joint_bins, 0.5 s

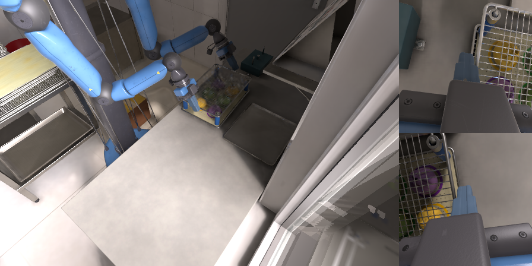R joints -45 12 106 -21 -95 38, 480 71 96, 51 -1 -86, 0 -100 1, 0. L joints 39 -2 118 24 -84 -34, 479 423 94, 65 0 -76, 1 -100 0, 0. Torso joints 736. Base. Camera 905 -503 848, -35 50 -79, 82 57 -1

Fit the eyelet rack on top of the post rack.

133 110 179 129 99 112 109 150 145 146 140 88 126 109 128 128 128 128
